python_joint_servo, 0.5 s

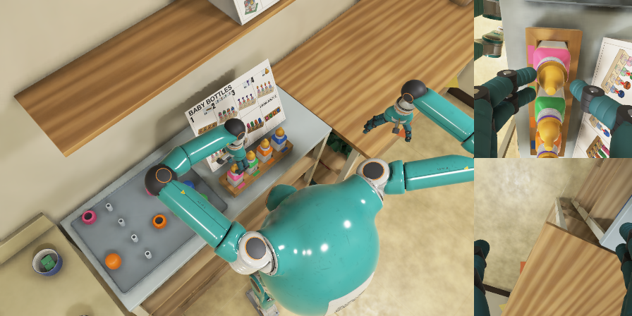R joints 84 146 -58 135 128 -96 -26, 151 -429 281, 0 0 -100, 75 66 0, 126, tips 0 -75 146, 12 74 147, -12 74 147. L joints 108 51 -85 112 -74 79 93, 376 68 159, -2 -1 -100, 98 20 -2, 34, tips 0 26 146, 12 -24 147, -12 -25 147. Torso joints 486. Base. Camera -221 445 1453, 41 -27 -87, -52 -85 2
right.servo_j([1.475, 2.549, -1.009, 2.364, 2.237, -1.668, -0.460])
right.gripper.move(0.126)
right.move_thumb(0.000, -0.075, 0.146)
right.move_index(0.012, 0.074, 0.147)
right.move_middle(-0.012, 0.074, 0.147)
left.servo_j([1.882, 0.890, -1.490, 1.963, -1.289, 1.379, 1.626])
left.gripper.move(0.034)
left.move_thumb(0.000, 0.026, 0.146)
left.move_index(0.012, -0.024, 0.147)
left.move_middle(-0.012, -0.025, 0.147)
torso.move(0.486)
base.move(0.000, 0.000, 0.000)

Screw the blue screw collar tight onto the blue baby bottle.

right.servo_j([1.474, 2.548, -1.007, 2.365, 2.237, -1.668, -0.458])
left.servo_j([1.906, 0.989, -1.443, 1.869, -1.217, 1.485, 1.460])
left.gripper.move(0.060)
left.move_thumb(0.000, 0.040, 0.145)
left.move_index(0.012, -0.037, 0.147)
left.move_middle(-0.012, -0.038, 0.146)
